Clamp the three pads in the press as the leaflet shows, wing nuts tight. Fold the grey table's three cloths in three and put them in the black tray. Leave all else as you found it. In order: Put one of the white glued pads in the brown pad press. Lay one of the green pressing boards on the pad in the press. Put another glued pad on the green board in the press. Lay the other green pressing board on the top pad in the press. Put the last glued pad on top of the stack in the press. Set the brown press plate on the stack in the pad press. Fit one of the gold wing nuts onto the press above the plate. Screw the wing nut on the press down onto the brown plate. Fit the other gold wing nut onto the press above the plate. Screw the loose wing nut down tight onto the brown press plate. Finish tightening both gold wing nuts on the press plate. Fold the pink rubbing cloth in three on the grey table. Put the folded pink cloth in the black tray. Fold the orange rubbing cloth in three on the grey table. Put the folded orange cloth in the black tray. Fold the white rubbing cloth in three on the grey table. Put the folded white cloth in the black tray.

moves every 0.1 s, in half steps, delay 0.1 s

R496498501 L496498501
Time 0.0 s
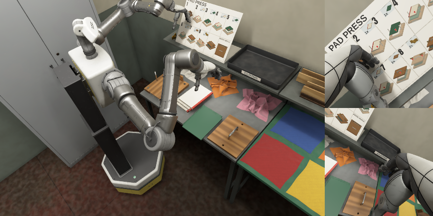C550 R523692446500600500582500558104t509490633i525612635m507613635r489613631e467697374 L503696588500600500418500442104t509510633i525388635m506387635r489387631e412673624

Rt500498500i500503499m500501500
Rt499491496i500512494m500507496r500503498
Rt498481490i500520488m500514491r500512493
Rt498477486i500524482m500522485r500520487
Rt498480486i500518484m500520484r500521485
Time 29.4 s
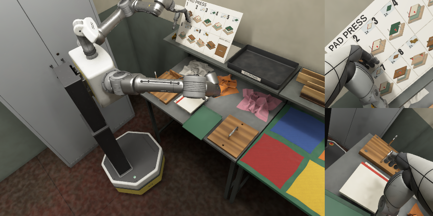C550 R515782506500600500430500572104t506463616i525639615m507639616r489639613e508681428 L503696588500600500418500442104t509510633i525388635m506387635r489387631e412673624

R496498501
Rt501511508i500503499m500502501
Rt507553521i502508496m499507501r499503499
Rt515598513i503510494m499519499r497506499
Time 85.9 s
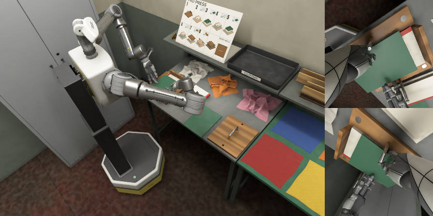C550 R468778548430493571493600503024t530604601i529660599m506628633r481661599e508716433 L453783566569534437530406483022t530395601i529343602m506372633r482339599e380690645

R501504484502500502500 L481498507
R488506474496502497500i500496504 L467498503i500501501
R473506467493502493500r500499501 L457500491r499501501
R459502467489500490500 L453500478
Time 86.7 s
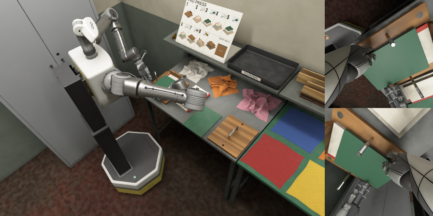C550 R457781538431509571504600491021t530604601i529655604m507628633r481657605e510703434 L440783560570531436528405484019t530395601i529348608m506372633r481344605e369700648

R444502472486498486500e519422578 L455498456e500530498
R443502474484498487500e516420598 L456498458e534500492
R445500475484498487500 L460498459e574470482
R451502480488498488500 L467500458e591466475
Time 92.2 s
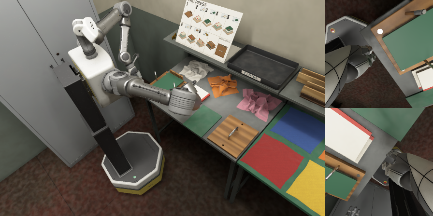C550 R478768499438531572513595471021t530604601i529655604m507628633r481657605e493675402 L430776544570531436528405485019t530395601i529348608m506372633r481344605e401680634

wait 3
R496498501
hold
hold
L496498501
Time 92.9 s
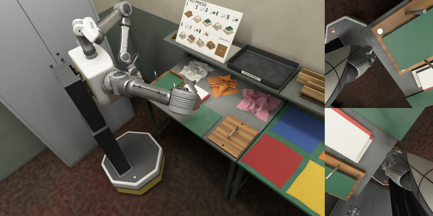C550 R478768499438531572513595471021t530604601i529655604m507628633r481657605e493675402 L430776544570531436528405485019t530395601i529348608m506372633r481344605e401680634

hold
R499500504498504502500
R505502509495512505500
R510504512490520511500
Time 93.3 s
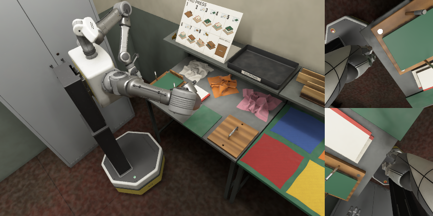C550 R478768500439531573512595470021t530604601i529655604m507628633r481657605e494675402 L429775544570531436528405485019t530395601i529347608m506372633r481344605e401680634

R516506515487524514500
R517508517486528514500
R519508519485530516500
R519508519483532515500
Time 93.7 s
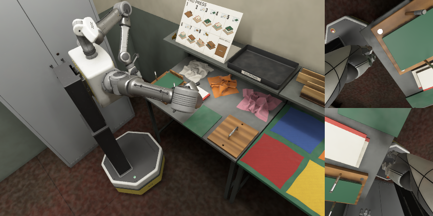C550 R483770503451533581493591459021t530604601i529655604m507628633r481657605e497676406 L429775544570531436528405485020t530395601i529347608m506372633r481344605e401680634

R519508519483532515500
R519508517483532515500
R519508517485534518500
R520508515485534518500
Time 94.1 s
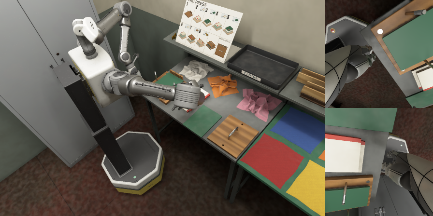C550 R488773508467538586472584453021t530604601i529655604m507628633r481657605e499676411 L429775544570531436528405485020t530395601i529347608m506372633r481344605e401680634

R520510515483532515500
R518510515483532515500
R518510515483532515500
R518510513485532516500
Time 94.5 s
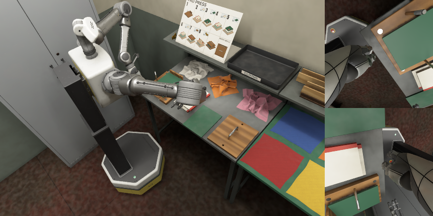C550 R494775511482545587451573452021t530604601i529655604m507628633r481657605e502676415 L429775544570531436528405485020t530395601i529347608m506372633r481344605e401680634

R518508513485532516500
R516508513483532517500
R516510513483532517500
R514510513483532515500
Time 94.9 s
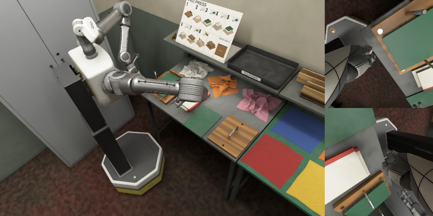C550 R498778513496554584432560458021t530604601i529655604m507628633r481657605e504676420 L429775544570531436528405485020t530395601i529347608m506372633r481344605e401680634

R514510513485532516500e510514516
R516508513485532516500e510516516
R514510511483532515500e510512522
R514508511483532515500e510504524
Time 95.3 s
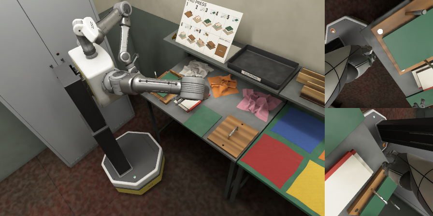C550 R503781515508564577417547469021t530604601i529655604m507628633r481657605e506678424 L429775544570531436528405485020t530395601i529347608m506372633r481344605e401680634

R512510512485532516500e511502530
R512508512485532518500e511500530
R512508510483532517500e510506526
R512508510483532515500e509512522
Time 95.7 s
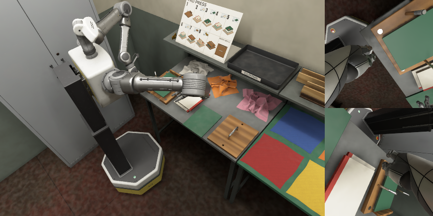C550 R506784517516574566407533485021t530604601i529655604m507628633r481657605e508678429 L429775544570531436528405485020t530395601i529347608m506372633r481344605e401680634

R512508510485532516500e507512517
R511508510485532516500
R509508510483532515500
R511506510483532515500
